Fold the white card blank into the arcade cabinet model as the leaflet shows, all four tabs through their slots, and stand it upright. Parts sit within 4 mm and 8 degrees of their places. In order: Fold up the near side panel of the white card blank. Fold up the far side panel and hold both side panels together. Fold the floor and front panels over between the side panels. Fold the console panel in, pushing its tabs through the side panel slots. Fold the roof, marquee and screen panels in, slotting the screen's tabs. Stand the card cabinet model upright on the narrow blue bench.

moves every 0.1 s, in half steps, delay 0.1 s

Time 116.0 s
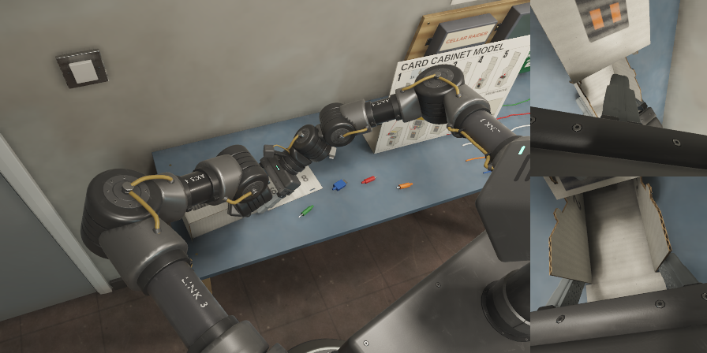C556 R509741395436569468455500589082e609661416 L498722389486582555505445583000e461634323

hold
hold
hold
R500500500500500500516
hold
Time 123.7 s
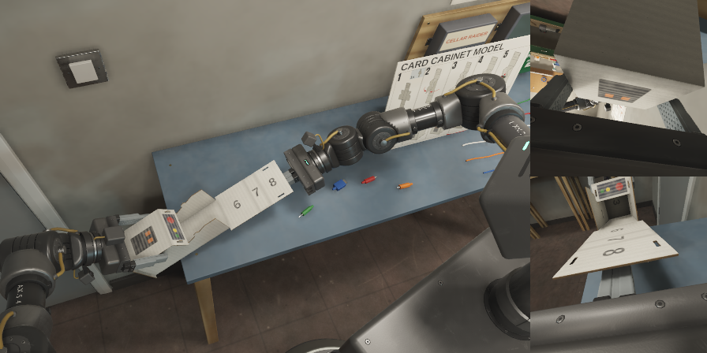C556 R516713382415532458455500590000e634666417 L457717353580545540455500589096e433653272

R510478524510500482500 L552510545485500533500
R518496541508500486500 L565512563486500530500
R521508553504500488500 L572514578487500525500
R518510559504500491500 L572516585489500521500
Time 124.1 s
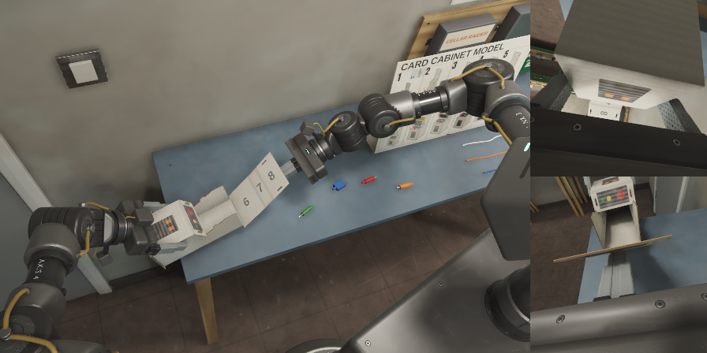C556 R518710388419543460455500590000e633658419 L468720363569564534455500590096e434649278

R513516558505500492500 L570518586490500518500
R504520547505500492500e490486504 L566520579492500517500
R479524520504500491500e464490503 L549518556493500516500
R454520491505500490500 L527514528496500512500
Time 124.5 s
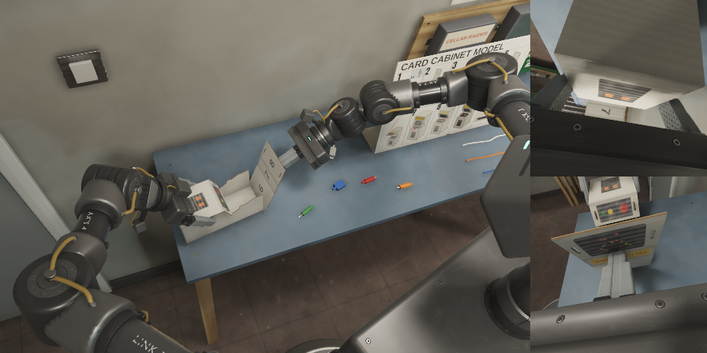C556 R520714399422549461455500590000e634654420 L482723380560574529456500590096e442649297

R435506472507500489500 L508506509498500508500
R434494466507500489500 L499502498499500503500
R446502475506500487500
R466518483506500487500
